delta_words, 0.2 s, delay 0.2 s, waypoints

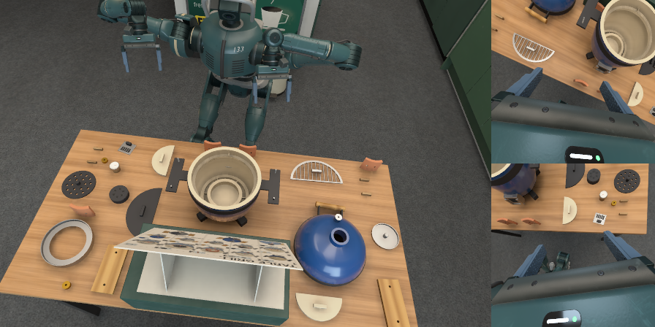R -346 801 963, 8 83 -55, -99 0 -15, 110. L 140 801 823, 7 83 -55, -99 -1 -14, 110. Base. Camera 1879, 5 83 56, 100 -5 0

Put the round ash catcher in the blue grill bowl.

R right 0 tipaway 0 L left 1 near 1 tipaway 0 B659558566
